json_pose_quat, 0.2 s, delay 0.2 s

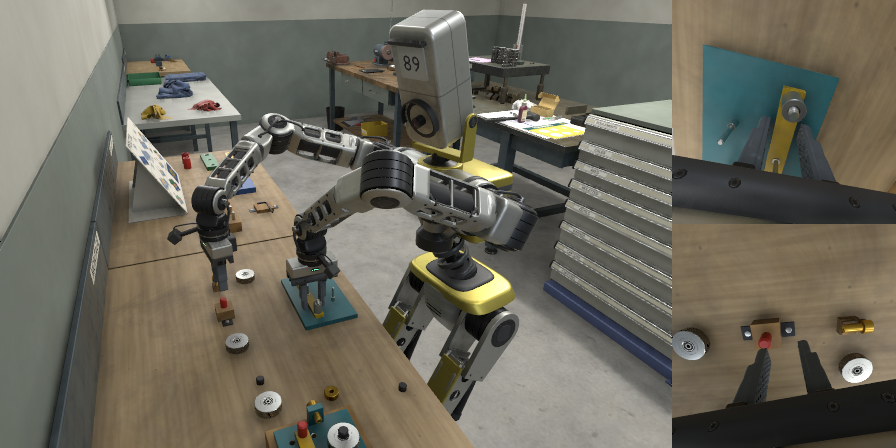R 538 -164 82, 0 0 -100, 0 -100 0, 32. L 351 -53 26, 0 -1 -100, 99 -13 0, 32. Base. Camera 745 778 690, -43 -78 -44, -87 49 0
{"right": {"position": [0.538, -0.164, 0.082], "rotation": [0.001, -1.000, 0.000, -0.001], "gripper": 0.032}, "left": {"position": [0.351, -0.053, 0.026], "rotation": [0.003, 0.752, 0.659, -0.003], "gripper": 0.032}, "base": [0.000, 0.000, 0.000]}

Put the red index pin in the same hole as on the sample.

{"right": {"position": [0.540, -0.154, 0.080], "rotation": [0.000, -1.000, 0.000, 0.000]}, "left": {"position": [0.351, -0.052, 0.040], "rotation": [0.000, 0.752, 0.659, 0.000], "gripper": 0.037}}
